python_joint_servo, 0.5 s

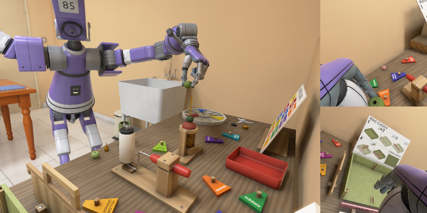R joints 27 122 29 106 109 -67 31, 486 -317 1144, 0 0 -100, 100 0 0, 96, tips 15 -12 123, 21 106 124, 4 106 125, -13 107 122. L joints 140 49 -93 71 94 -62 33, 679 264 1051, 3 -31 -95, -100 -8 0, 13, tips 15 -27 124, 15 -67 125, 7 -43 68, -10 -41 61. Torso joints 334. Base. Camera 1154 -179 1144, -79 54 -27, 55 83 5
right.servo_j([0.477, 2.136, 0.502, 1.849, 1.904, -1.172, 0.548])
right.gripper.move(0.096)
right.move_thumb(0.015, -0.012, 0.123)
right.move_index(0.021, 0.106, 0.124)
right.move_middle(0.004, 0.106, 0.125)
right.move_ring(-0.013, 0.107, 0.122)
left.servo_j([2.435, 0.860, -1.616, 1.240, 1.639, -1.089, 0.580])
left.gripper.move(0.013)
left.move_thumb(0.015, -0.027, 0.124)
left.move_index(0.015, -0.067, 0.125)
left.move_middle(0.007, -0.043, 0.068)
left.move_ring(-0.010, -0.041, 0.061)
torso.move(0.334)
base.move(0.000, 0.000, 0.000)

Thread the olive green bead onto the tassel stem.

left.servo_j([2.392, 0.941, -1.577, 1.193, 1.664, -1.095, 0.455])
left.gripper.move(0.000)
left.move_thumb(0.016, -0.031, 0.123)
left.move_index(0.016, -0.062, 0.124)
